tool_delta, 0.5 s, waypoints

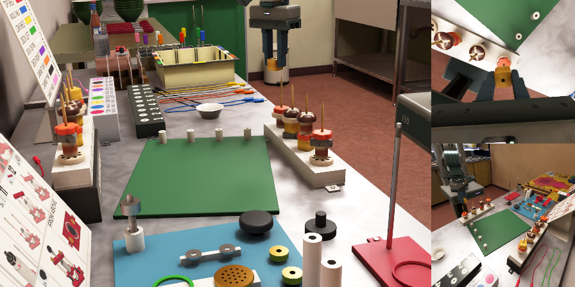R 123 224 1118, 1 100 -1, -68 1 74, 27. Base. Camera 422, -2 35 94, 100 5 0

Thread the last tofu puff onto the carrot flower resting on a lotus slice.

R481499519500500500499 B500500500
